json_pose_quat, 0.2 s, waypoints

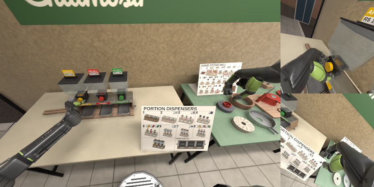R 329 -378 430, 0 0 -100, 100 0 0, 16, tips 15 31 124, 24 62 125, 6 62 125, -10 40 66, -21 39 60. L 605 396 173, 89 -15 -43, -20 -98 -6, 30, tips 15 -16 124, 15 -77 125, 6 -43 74, -10 -40 66, -21 -40 60. Base. Head -5 43. Camera 104 -8 676, 73 -6 -68, -9 -100 0
{"right": {"position": [0.329, -0.378, 0.430], "rotation": [0.000, -0.709, -0.705, -0.002], "gripper": 0.016, "thumb": [0.015, 0.031, 0.124], "index": [0.024, 0.062, 0.125], "middle": [0.006, 0.062, 0.125], "ring": [-0.010, 0.040, 0.066], "little": [-0.021, 0.039, 0.060]}, "left": {"position": [0.605, 0.396, 0.173], "rotation": [0.028, 0.840, -0.100, 0.533], "gripper": 0.030, "thumb": [0.015, -0.016, 0.124], "index": [0.015, -0.077, 0.125], "middle": [0.006, -0.043, 0.074], "ring": [-0.010, -0.040, 0.066], "little": [-0.021, -0.040, 0.060]}, "base": [0.000, 0.000, 0.000], "head": [-0.086, 0.751]}

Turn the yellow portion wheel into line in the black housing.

{"right": {"thumb": [0.015, 0.032, 0.124], "ring": [-0.010, 0.040, 0.065]}, "left": {"position": [0.605, 0.395, 0.173], "rotation": [0.067, 0.838, -0.065, 0.538], "gripper": 0.028, "thumb": [0.015, -0.018, 0.124], "index": [0.015, -0.076, 0.125], "little": [-0.022, -0.040, 0.059]}}
